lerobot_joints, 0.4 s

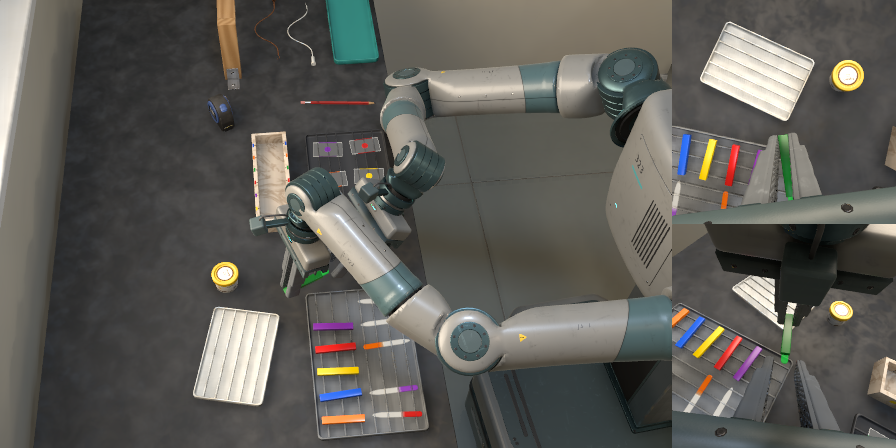R joints 64 30 -58 122 -136 98 56, 651 -95 124, 60 16 -79, 26 -97 0, 28. L joints 81 -4 -66 60 58 -103 -109, 740 -71 110, 19 5 -98, 26 -97 0, 13. Torso joints 603. Camera 817 714 1437, -12 -56 -82, -98 19 1
{"right_j1.pos": 63.8, "right_j2.pos": 30.2, "right_j3.pos": -57.6, "right_j4.pos": 122.0, "right_j5.pos": -136.4, "right_j6.pos": 98.5, "right_j7.pos": 56.4, "right_grip.pos": 22, "left_j1.pos": 80.9, "left_j2.pos": -3.8, "left_j3.pos": -65.7, "left_j4.pos": 60.1, "left_j5.pos": 57.8, "left_j6.pos": -102.8, "left_j7.pos": -109.0, "left_grip.pos": 10, "t1.pos": 602.6}

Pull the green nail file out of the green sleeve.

{"right_j1.pos": 63.8, "right_j2.pos": 29.4, "right_j3.pos": -57.8, "right_j4.pos": 118.9, "right_j5.pos": -137.4, "right_j6.pos": 96.3, "right_j7.pos": 54.9, "right_grip.pos": 22, "left_j1.pos": 80.9, "left_j2.pos": -3.9, "left_j3.pos": -65.7, "left_j4.pos": 60.2, "left_j5.pos": 57.8, "left_j6.pos": -102.9, "left_j7.pos": -109.0, "left_grip.pos": 0, "t1.pos": 602.6}
